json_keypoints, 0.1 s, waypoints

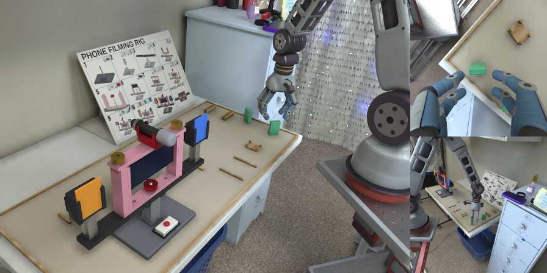R 376 -396 904, 0 0 -100, 100 -8 0, 50, tips 19 -33 147, 18 33 147, -18 33 147, -18 -33 147. Base. Camera 940 519 1429, -28 -80 -52, -96 28 7
{"arm": {"points": [376.1, -396.5, 1023.6, 341.7, -393.6, 903.5, 411.0, -399.1, 903.7], "thumb": [18.6, -32.8, 146.7], "index": [18.4, 32.7, 146.9], "middle": [-18.4, 32.6, 147.3], "ring": [-18.4, -32.7, 147.0]}, "base": [0.0, 0.0, 0.000]}

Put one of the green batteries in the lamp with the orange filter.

{"arm": {"points": [376.1, -396.6, 1013.6, 341.7, -393.6, 893.5, 411.1, -399.1, 893.7], "thumb": [18.6, -32.9, 146.7], "index": [18.4, 32.8, 146.9], "middle": [-18.4, 32.7, 147.2], "ring": [-18.4, -32.8, 146.9]}, "base": [-0.1, 0.1, 0.000]}
